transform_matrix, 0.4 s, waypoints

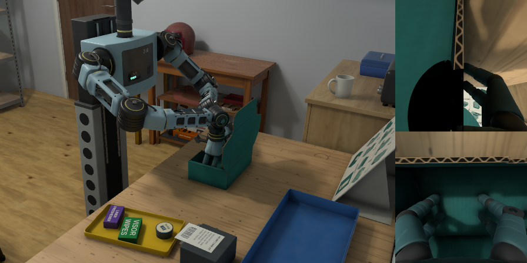R 517 -69 17, 0 0 -100, -3 100 0, 62, tips 19 -43 131, 19 35 131, -19 40 131, -19 -40 130. L 541 87 31, 68 1 -74, -2 100 0, 5, tips 19 7 129, 19 -14 130, -19 -14 130, -19 8 130. Base. Camera 1129 -1275 798, -45 79 -42, 86 51 3
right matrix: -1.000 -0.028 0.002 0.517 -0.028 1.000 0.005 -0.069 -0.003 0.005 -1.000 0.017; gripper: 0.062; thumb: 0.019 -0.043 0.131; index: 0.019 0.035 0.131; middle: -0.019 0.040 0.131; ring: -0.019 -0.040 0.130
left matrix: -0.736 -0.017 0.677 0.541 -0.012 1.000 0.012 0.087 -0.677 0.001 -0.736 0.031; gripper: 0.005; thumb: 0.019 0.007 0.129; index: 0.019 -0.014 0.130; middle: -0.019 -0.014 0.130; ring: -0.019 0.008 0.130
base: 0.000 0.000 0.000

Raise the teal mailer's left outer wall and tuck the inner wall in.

right matrix: -1.000 -0.027 -0.001 0.517 -0.027 1.000 0.002 -0.069 0.001 0.002 -1.000 0.008; gripper: 0.068; thumb: 0.019 -0.042 0.131; index: 0.019 0.042 0.131; middle: -0.019 0.041 0.132; ring: -0.019 -0.042 0.132
left matrix: -0.804 -0.027 0.594 0.543 -0.022 1.000 0.016 0.084 -0.594 -0.001 -0.804 0.034; gripper: 0.032; thumb: 0.018 0.027 0.130; index: 0.019 -0.030 0.131; middle: -0.019 -0.029 0.131; ring: -0.019 0.027 0.130
